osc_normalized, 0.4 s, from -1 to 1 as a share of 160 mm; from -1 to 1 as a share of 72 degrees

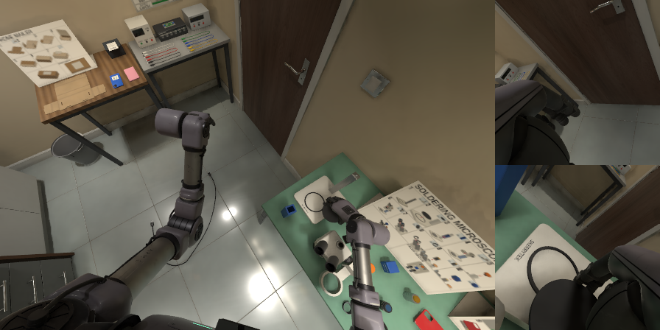R 441 -357 82, 9 -12 -99, 79 62 -1, 89, tips 15 -3 125, 25 100 126, 5 100 125, -15 95 122, -38 95 107. L 565 261 351, 0 0 -100, -100 0 0, 96, tips 15 12 123, 26 -105 124, 5 -106 125, -16 -106 122, -40 -102 103. Base. Head 13 65. Camera 219 13 922, 40 9 -91, 23 -97 0

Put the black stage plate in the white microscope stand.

[0.242, 0.369, -0.053, -0.030, -0.044, -0.045, -0.54, 0.000, 0.000, 0.000, 0.000, 0.000, 0.000, 0.000, 0.000, 0.000, 0.000, 0.000, 0.000, 0.000, 0.000, 0.000, 0.000, 0.000, 0.000, 0.000, 0.000, 0.000, -1.00, 0.000, 0.000, 0.000, 0.000, 0.000, 0.000, 0.000, 0.000, 0.000, 0.000, 0.000, 0.000, 0.000, 0.000, 0.000, 0.000, 0.000, 0.000, 0.000, 0.000]
